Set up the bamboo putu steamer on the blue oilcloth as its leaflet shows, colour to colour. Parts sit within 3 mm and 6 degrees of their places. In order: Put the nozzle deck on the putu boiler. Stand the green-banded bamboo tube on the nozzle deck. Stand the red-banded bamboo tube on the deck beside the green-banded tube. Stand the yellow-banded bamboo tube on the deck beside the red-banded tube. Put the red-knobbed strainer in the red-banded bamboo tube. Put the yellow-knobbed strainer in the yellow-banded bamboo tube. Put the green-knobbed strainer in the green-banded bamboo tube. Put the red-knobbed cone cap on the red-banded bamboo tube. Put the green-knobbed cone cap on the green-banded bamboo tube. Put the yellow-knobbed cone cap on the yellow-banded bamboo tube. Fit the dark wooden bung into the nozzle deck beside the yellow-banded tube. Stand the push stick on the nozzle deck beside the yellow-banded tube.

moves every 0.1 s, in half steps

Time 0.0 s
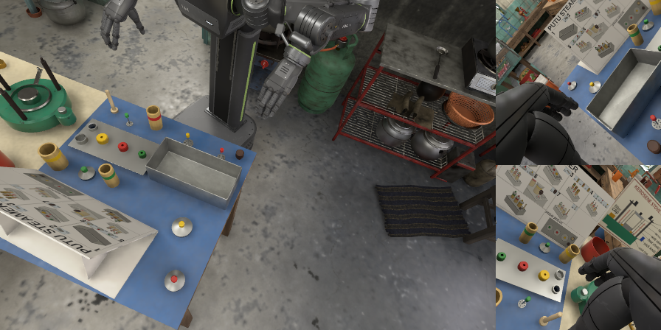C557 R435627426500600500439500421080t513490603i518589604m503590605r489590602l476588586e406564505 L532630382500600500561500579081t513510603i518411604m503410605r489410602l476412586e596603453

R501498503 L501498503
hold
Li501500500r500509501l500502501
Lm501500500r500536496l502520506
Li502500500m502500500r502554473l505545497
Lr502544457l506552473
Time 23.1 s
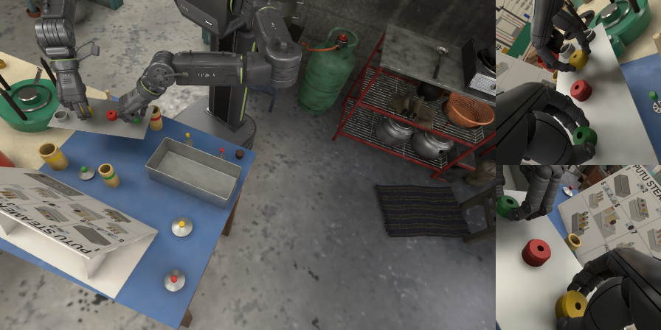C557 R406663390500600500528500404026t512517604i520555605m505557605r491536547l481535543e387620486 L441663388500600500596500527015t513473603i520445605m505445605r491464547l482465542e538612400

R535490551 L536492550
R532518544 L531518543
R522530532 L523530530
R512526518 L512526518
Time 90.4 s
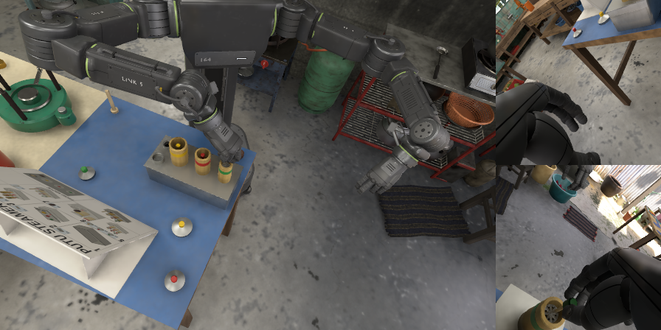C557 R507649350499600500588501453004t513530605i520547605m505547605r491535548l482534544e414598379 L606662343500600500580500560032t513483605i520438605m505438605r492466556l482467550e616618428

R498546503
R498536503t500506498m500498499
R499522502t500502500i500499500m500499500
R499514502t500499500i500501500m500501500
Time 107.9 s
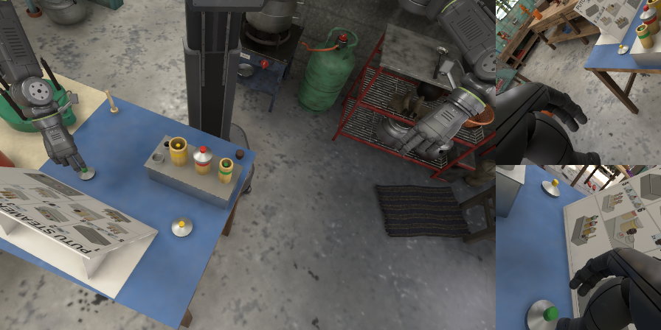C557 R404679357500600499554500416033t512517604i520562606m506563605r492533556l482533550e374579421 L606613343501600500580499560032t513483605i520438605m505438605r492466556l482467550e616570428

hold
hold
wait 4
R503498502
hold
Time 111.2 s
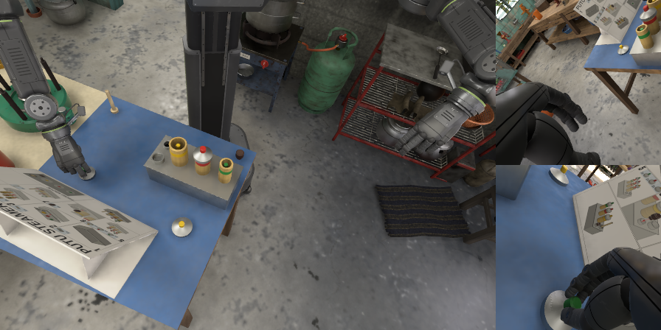C557 R405691357500600499554499416010t513527604i520549605m506551606r492534552l482533548e377588418 L606613343501600500580499560032t513483605i520438605m505438605r492466556l482467550e616570428

R506444502l500501498
R510434502r500501498
R515430503
R527426504503500499500t500506498i499498499l500500499e487462525 Le498498496
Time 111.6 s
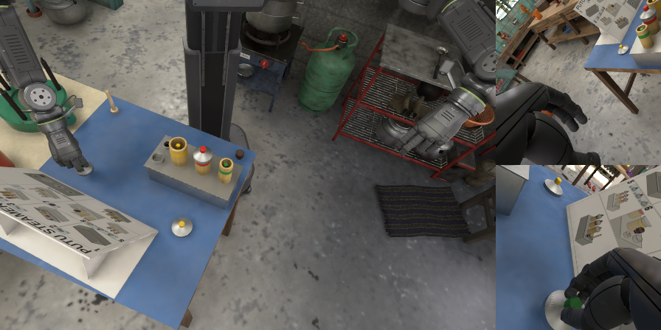C557 R406681357500600499554499416009t513527604i520548605m505551605r492535550l482534546e375580420 L606613343501600500580499560032t513483605i520438605m505438605r492466556l482467550e616570428

R543420501m500496499e486472534
R556414500r500501499e487484540
R572400494t500507498i499497499e489484534
R593400492m500496498l500501499e497488515
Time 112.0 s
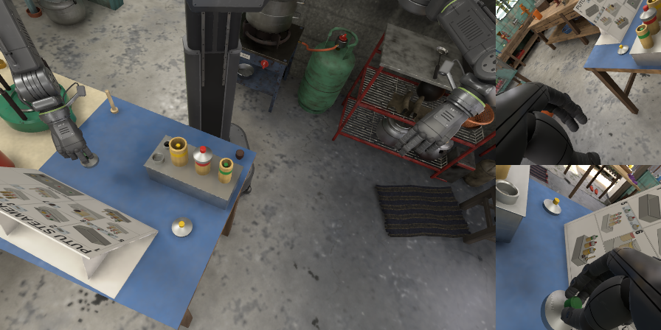C557 R414670357501600501555500416009t513528604i520548605m505550606r492536549l482534545e373577425 L606613342501600500580499560032t513483605i520438605m505438605r492466556l482467550e616570428

R613414491r500500499e502496490
R626426490497502501500
R632436492
R637442493e525508429
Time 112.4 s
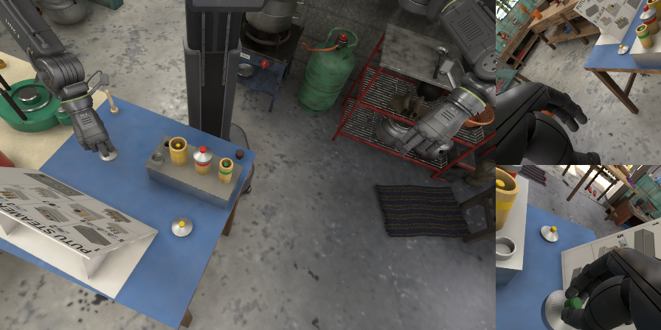C557 R432657355500600500554500416009t513528604i520548605m505550605r492535548l482535544e374577422 L606613343501600500580499560032t513483605i520438605m505438605r492466556l482467550e616570428

R638446494e532506415
R641446493e543502403
R640446495
R640446495
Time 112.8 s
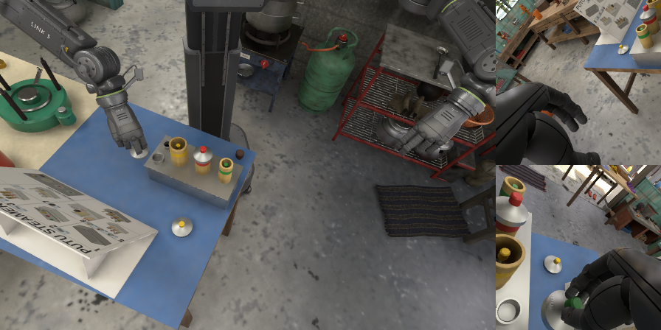C557 R454649354500600500554500416009t513528604i520548605m505550605r492535548l482535544e380577408 L606613343501600500580499560032t513483605i520438605m505438605r492466556l482467550e616570428

R640446495
R642448496
R642450496
R642452496e608490397
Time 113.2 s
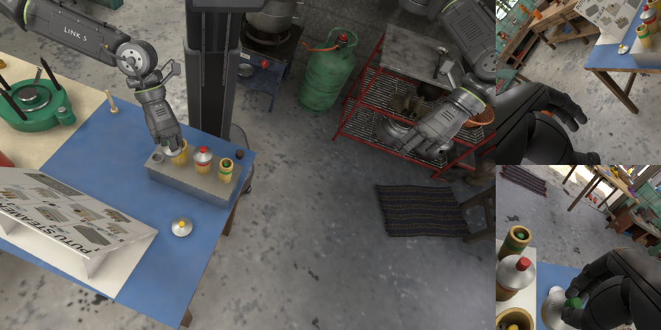C557 R476641352500600500554500416009t513528604i520548605m505550605r492535548l482535544e392578391 L606613343501600500580499560032t513483605i520438605m505438605r492466556l482467550e616570428

R643464494t499507498
R644478496
R630510495
R609540498
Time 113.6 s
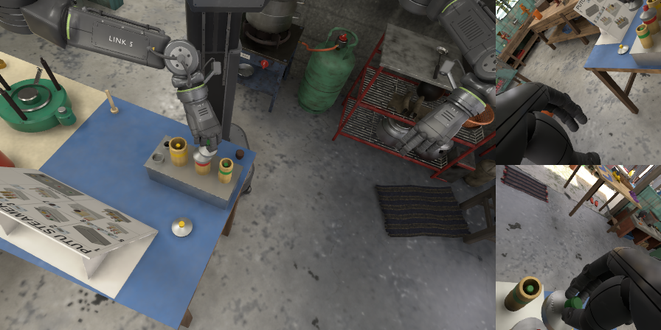C557 R498637351500600500554500416009t512528604i520548605m505551605r492535548l482535544e411578377 L606613343501600500580499560032t513483605i520438605m505438605r492466556l482467550e616570428

R573556500
R540556501e550534484
R516542501
hold
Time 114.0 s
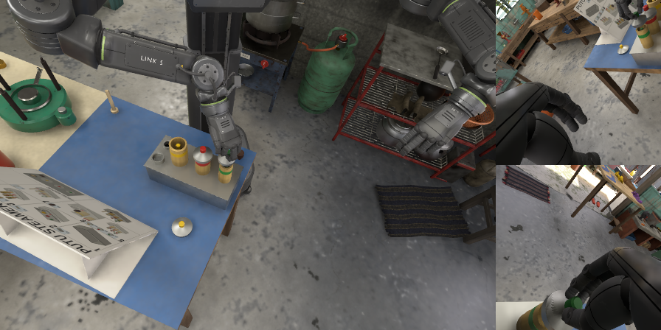C557 R508646350500600500554500416009t512528604i520548605m505551605r492535548l482535544e421583373 L606613343500600500580500560032t513483605i520438605m505438605r492466556l482467550e617570428

hold
hold
hold
hold
hold
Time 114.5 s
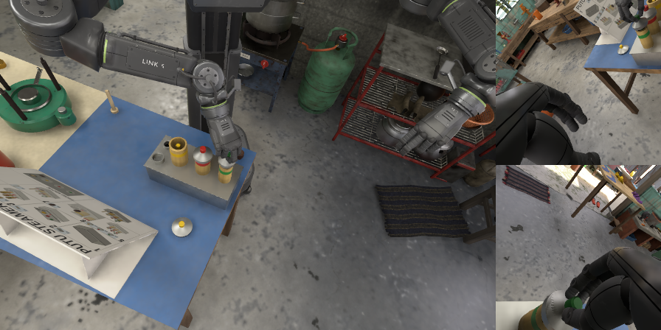C557 R508647350501600500554500416009t512528604i520548605m505551605r492535548l482535544e421584373 L606613343500600500580500560032t513483605i520438605m505438605r492466556l482467550e617570428

hold
R494498501
hold
hold
R496500502
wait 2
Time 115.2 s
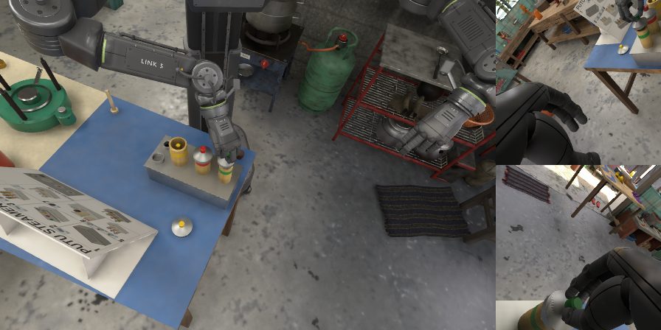C557 R507647350501600500554499416009t512528604i520548605m505551605r492535548l482535544e420584373 L606613343500600500580500560032t513483605i520438605m505438605r492466556l482467550e617570428

R498504503496500502500
R499510504493500503500
R501518506492500502500
R499522504
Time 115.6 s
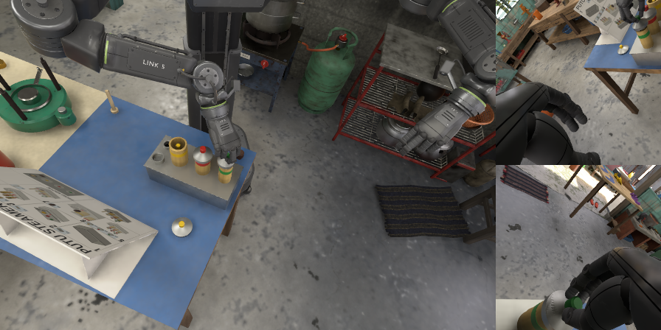C557 R507649350500600497554498416009t512528604i520548605m505551605r492535548l482535544e421585373 L606613343500600500580500560032t513483605i520438605m505438605r492466556l482467550e617570428

R498524503
R499520502t500505499i500498500
R499516502t500502500i500499500m500499500
Rt500499500i500501500m500501500
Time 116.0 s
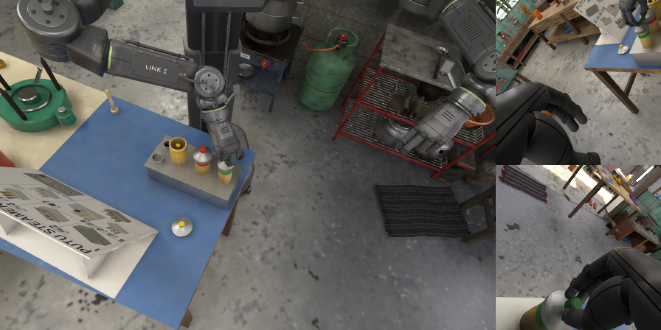C557 R507652350500600496554497416009t512527604i520548605m505551605r492535548l482535544e422587373 L606613343500600500580500560032t513483605i520438605m505438605r492466556l482467550e617570428

Rt500499500i500502500m500502500
Rt500498500i500502500m500502500
Rt500498500i500503500m500502500
Rt500496500i500504500m500503500
Rt500498500i500505500m500503500r500500502l500499502
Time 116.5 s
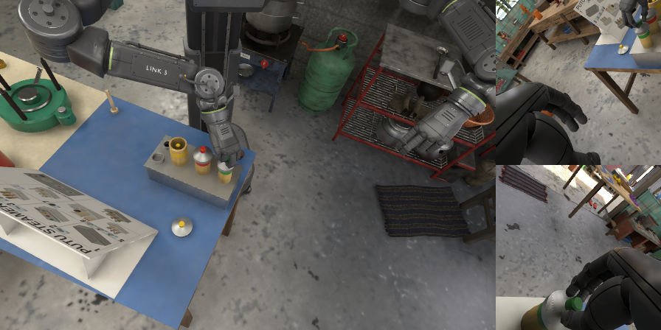C557 R508653351500600496554497416016t512524604i520552605m505554606r492535548l482535544e422588373 L606613343500600500580500560032t513483605i520438605m505438605r492466556l482467550e617570428

Rt501498500i500504500r500500503
R499496502i500503500
R496480502r499500503l500500501
R494464498t500498500i500503500m500502500l500500501
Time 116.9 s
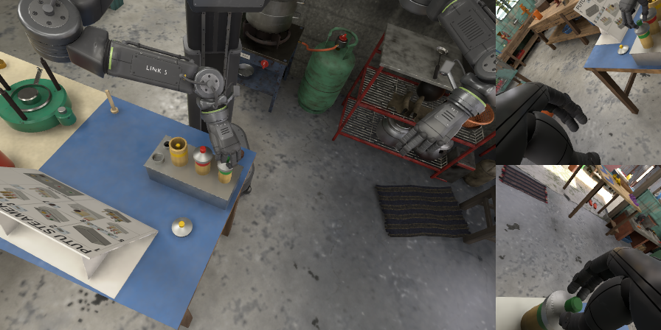C557 R508652351500600496554497416021t513523604i520556605m505556606r492535552l481534546e422587373 L606613343500600500580500560032t513483605i520438605m505438605r492466556l482467550e617570428

R476462476l500500501
R454472451503500499500t500498500m500502500r500500502l500500501e464470509
R434504427t500498500i500502500m500502500l500500501e455480515
R422534412503500499500t500497500i500502500m500502500l500500501e456492518
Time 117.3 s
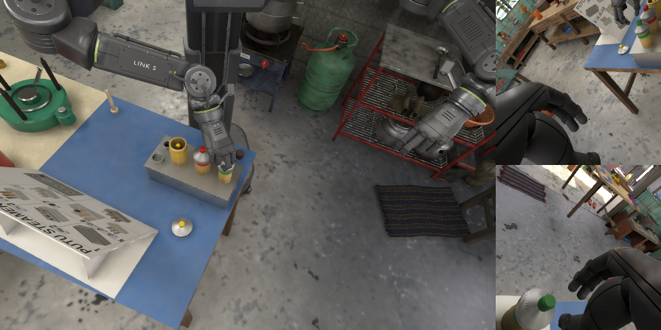C557 R502648345500600497554497416025t512521604i520558605m505558606r491535554l481534547e417583374 L606613343500600500580500560032t513483605i520438605m505438605r492466556l482467550e617570428

R417562409503500499500i500502500m500502500r500499501l501500501e470508516
R416576407t500497500i500502500m500502499l501500501
R420588412i500502500m500503499
R423594415501500498500t500498500i500502500m500502500r500499501l500500501
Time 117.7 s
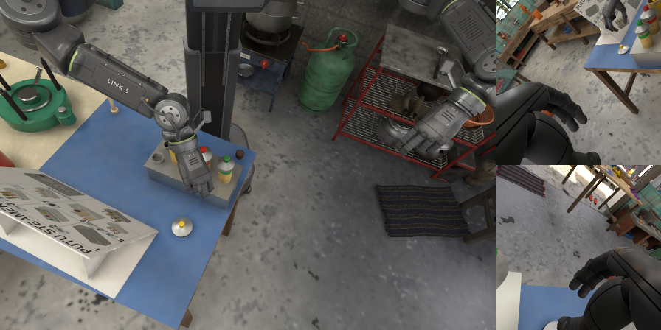C557 R490659330500600499554499416031t512518604i520561605m505561605r491534555l482534549e413585377 L606613343500600500580500560032t513483605i520438605m505438605r492466556l482467550e617570428

R434598427
R445598440
R461586461500500500500l500499501
R477566477
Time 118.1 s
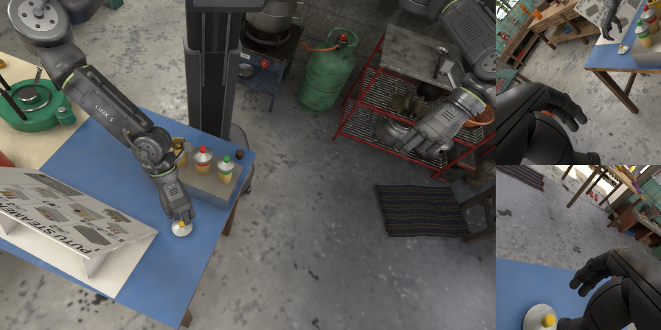C557 R481674320501600500554499416033t512517604i520562605m505562605r491534556l482534549e415591377 L606613343501600500580499560032t513483605i520438605m505438605r492466556l482467550e617570428

R490542490
Rl501500500
R497508501
hold
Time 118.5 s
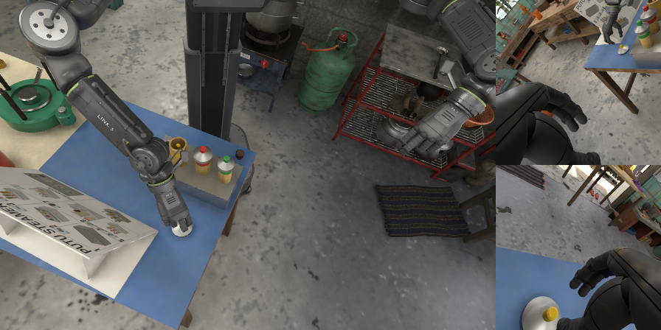C557 R480679318500600500554499416033t512516604i520562605m505562605r491534556l482533550e417594377 L606613343500600500580500560032t513483605i520438605m505438605r492466556l482467550e617570428

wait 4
R501498503
hold
hold
R501514503e512504496
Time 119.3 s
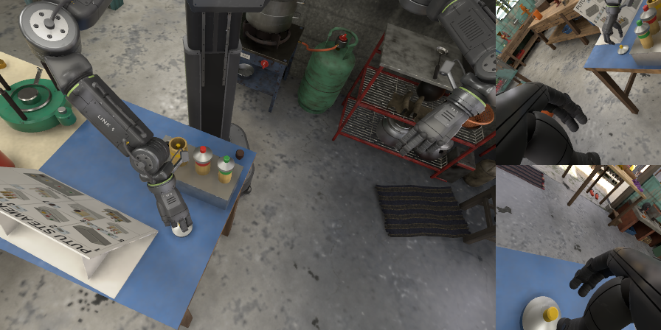C557 R480679318500600500554499416033t512516604i520562605m505562605r491534556l482533550e417594377 L606613343500600500580500560032t513483605i520438605m505438605r492466556l482467550e617570428

R499530504t500503500i500498500m500497500e519514496
R499546504t501503500i500499500m500498500r500500499
R501554503t501506499i500497500m500497499r500500498l500500498
R501552503t500504500i500496500m500496500r500500499l500500501
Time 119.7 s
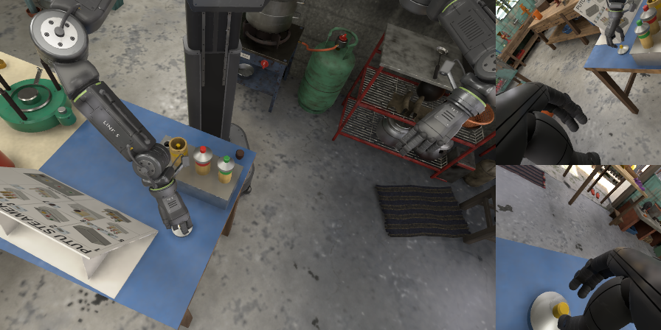C557 R480686318500600500554500416026t513521604i520560605m505560605r491534555l482533549e420597377 L606613343500600500580500560032t513483605i520438605m505438605r492466556l482467550e617570428

R501544503i500495500l500500501
R501528503t500501500i500499500m500499500l500500501
Rt501507499i500497500m500497499r500501499l500500498
R499506504t500501500i500499500m500499500r500500501l501500500
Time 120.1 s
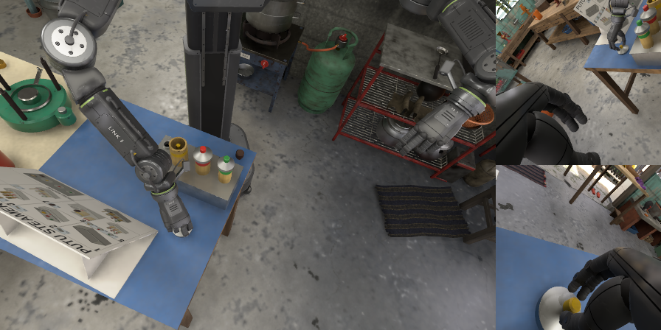C557 R480691318500600500554499416018t513525604i520556605m505556605r491534554l482533549e422601377 L606613343500600500580500560032t513483605i520438605m505438605r492466556l482467550e617570428

Rt500504499i500497499m500497499r500500499l500500499
R498500503t499501501i500496500m500497501r500500501l500500501
Rm500496500
Rt500502501i500497501m500496501
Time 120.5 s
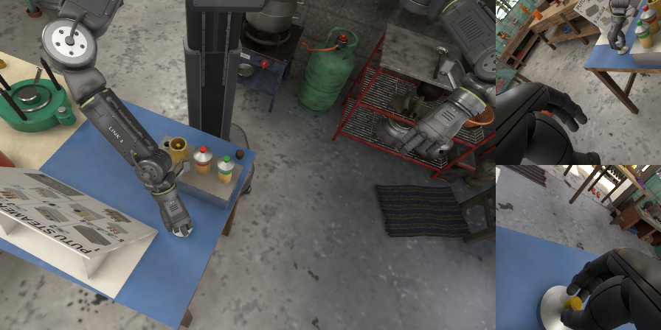C557 R480691318500600500554499416014t512526605i520552605m505553605r491534555l482533550e422601377 L606613343500600500580500560032t513483605i520438605m505438605r492466556l482467550e617570428

Rt500504500i500496500m500495500
Rt500505500i500495500m500497500
Rt500500499i500494500m500500499
Rt500500499i500495500
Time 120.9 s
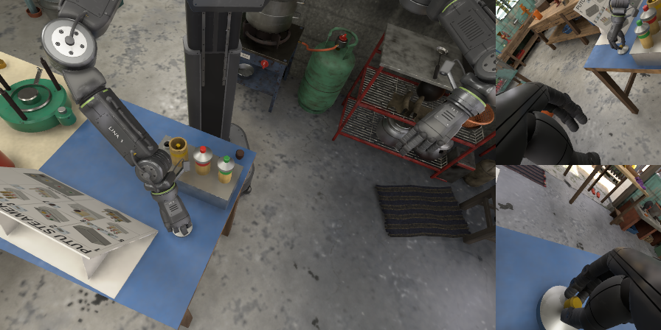C557 R480691318500600499554499416010t513526605i520548606m505552606r491534555l482533550e422601377 L606613343500600500580500560032t513483605i520438605m505438605r492466556l482467550e617570428

Rt500505499i500499499m500497499
Rt501511498i499499499m500495499r500500499l500500499
R499496502t501510498m500496499r500500497l501500498
R499480502t501508498
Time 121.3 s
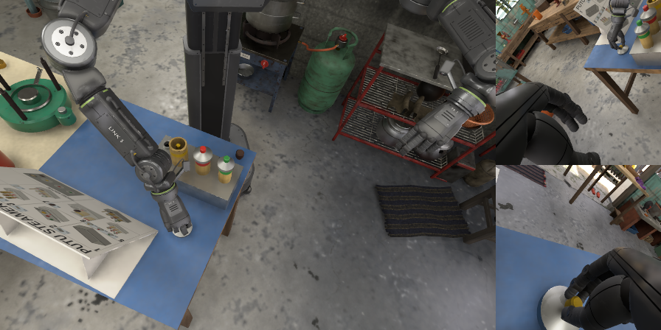C557 R480691318500600499554499416008t513528605i520548606m505552606r491534554l482533549e422601377 L606613343500600500580500560032t513483605i520438605m505438605r492466556l482467550e617570428

R499460502i499497499m500495498l501500498
R499428504t500506498r500500498l500500498
R498402503
R498378503e461424493
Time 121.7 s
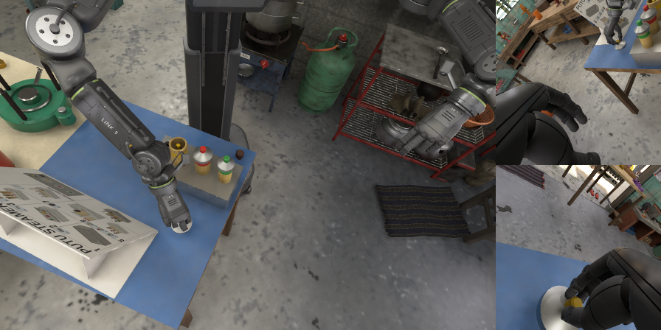C557 R480680318500600499554499416009t513528605i520548605m505551606r492534551l482533547e418596377 L606613343500600500580500560032t513483605i520438605m505438605r492466556l482467550e617570428

R498364503t500508498r500501499l500501499e459414496
R499356504m500494498r500501499e462412498
R499354504t500509498r500501498l500501498e463416504
R499360504e473426503
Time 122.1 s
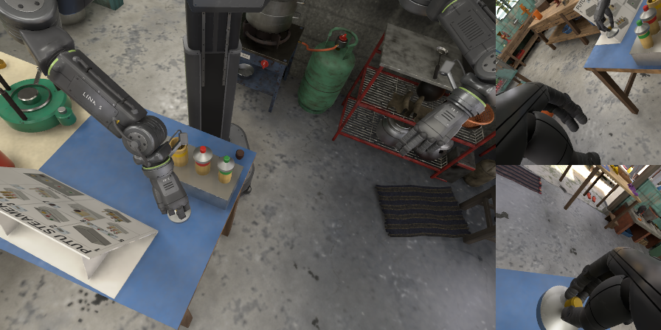C557 R480658318500600499554499416008t513528605i520548605m505551606r492535550l482534545e412583377 L606613343500600500580500560032t513483605i520438605m505438605r492466556l482467550e617570428

R498374506m500494497r500501498e475436507
R498398503e484450506
R498424503e491462503
R499452502
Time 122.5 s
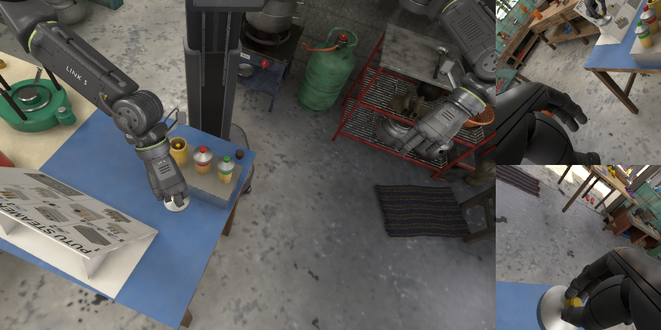C557 R480643319500600499554499416008t513528605i520548605m505551606r492536548l482534544e408574378 L606613343500600500580500560032t513483605i520438605m505438605r492466556l482467550e617570428

hold
hold
hold
hold
B499500499
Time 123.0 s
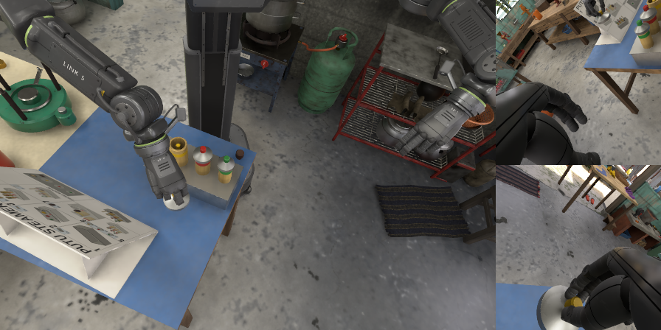C557 R480641318500600500554499416008t513528605i520548605m505551606r492536548l482534544e407573379 L606613343500600500580499560032t513483605i520438605m505438605r492466556l482467550e617570428

B493504495
B481511488
B468518479
B458524472
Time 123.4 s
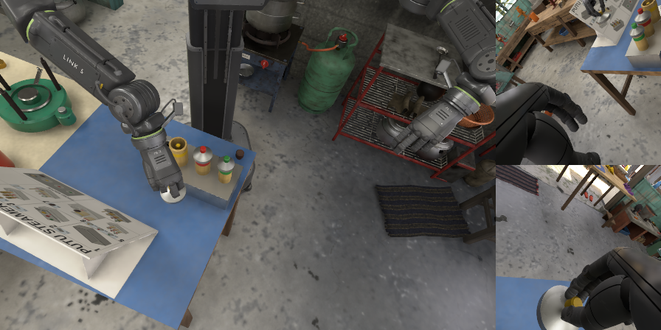C557 R476642326500600500551500414008t513528605i520548605m505551606r492536548l482534544e406572390 L603614345501600501582499558032t513483605i520438605m505438605r492466556l482467550e618570433

Rt500508497i500498499 B451528468
Rt500506498i500499499 B448530466
R503502499r500500501 B450529467
Ri500499500l500500501 B455526470
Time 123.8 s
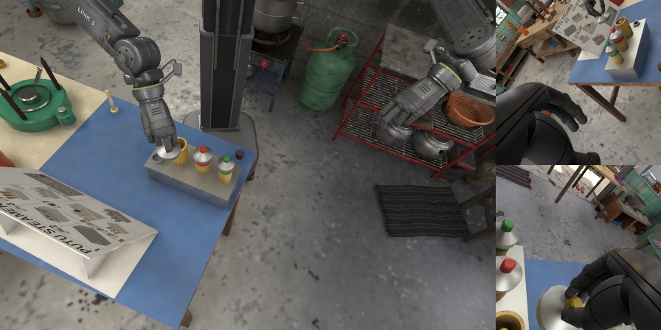C557 R471640354500600499543499410009t513528605i520548605m505551605r492536549l482534544e407573422 L599613361500600500587500550032t513483605i520438605m505438605r492466556l482467550e621570444

Rm500495498 B464521476
B476514484
B490506493
hold
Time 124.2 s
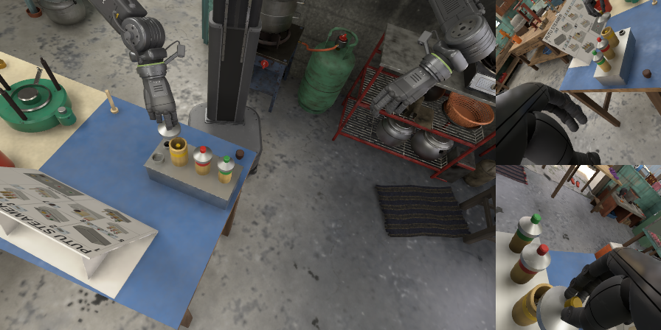C557 R469640367500600499538499408009t513528605i520548605m506551605r492536549l482534545e409573438 L597613368500600500589500545032t513483605i520438605m505438605r492466556l482467550e622570449

hold
hold
hold
hold
